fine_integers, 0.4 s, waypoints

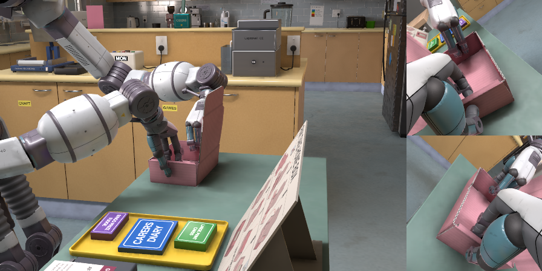R 548 -59 826, 21 -5 -98, 22 98 0, 4, tips 20 40 153, 29 63 154, 5 65 153. L 598 138 818, 0 -5 -100, 15 99 -4, 0, tips 25 -45 132, 27 -70 134, 9 -56 78. Base. Camera 820 -1329 1269, -13 96 -26, 99 13 -2
54845,-5912,82618,3200,29084,-341,378,2021,4003,15340,2915,6332,15415,531,6510,15293,59830,13761,81832,2306,31255,-709,0,2468,-4521,13215,2731,-7019,13407,878,-5552,7831,0,0,0

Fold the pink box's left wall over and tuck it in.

54837,-5861,82152,3166,29076,-215,0,2321,6391,14542,2876,4788,14725,623,6028,15109,59856,13563,80632,2303,31289,-634,0,2711,-5684,12685,2915,-6079,12812,880,-5538,7857,-1,31,-2
